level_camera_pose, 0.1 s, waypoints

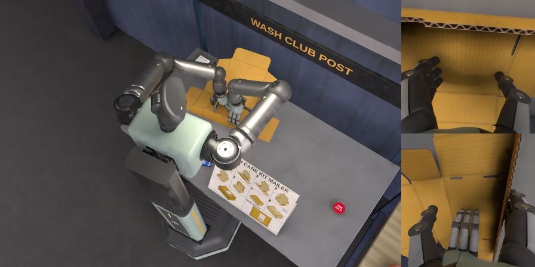R 16 1790 1004, 9 98 17, -45 19 -87, 126, tips 0 -71 145, 23 80 144, 0 80 144, -23 80 144. L -79 1845 1069, 1 100 0, -88 1 47, 105, tips 0 63 145, 23 -61 147, 0 -60 147, -23 -61 147. Base. Camera 1864, -10 89 44, 99 11 0
R504948501509598517455519413126t500500500i500500500m500500500r500500500 L480961517501600500412501547105t500500500i500500500m500500500r500500500 B500500500

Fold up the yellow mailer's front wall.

R506949506509598518455520413126t500495500i500498503m500496503r500497502 L480964517500600499412501548090t500495501i500502500
